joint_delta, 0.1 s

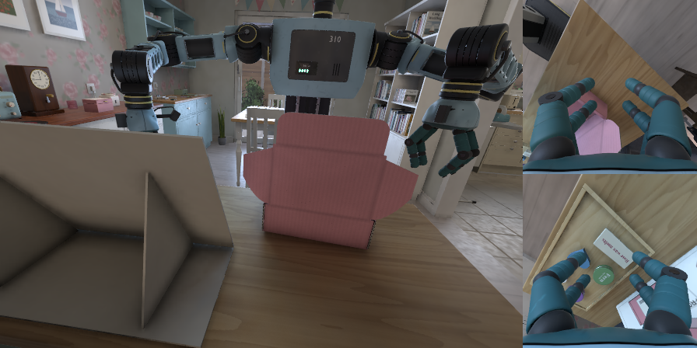R joints 29 83 -41 102 82 -80 -22, 408 -449 109, -1 1 -100, 79 61 0, 61, tips 19 -39 131, 19 38 131, -19 38 131, -19 -38 131. L joints 64 49 -64 105 75 -100 -94, 468 213 171, 0 0 -100, 81 59 0, 40, tips 19 28 131, 19 -28 131, -19 -27 130, -19 27 131. Torso joints 757. Base. Camera 958 -128 323, -92 -4 -38, -7 100 5

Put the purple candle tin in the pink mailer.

R493507508330535521409504t500498500i500502500m500502500r500498500 L500500500500500500500504t500502500i500498501m500496501r500504501 B500500500
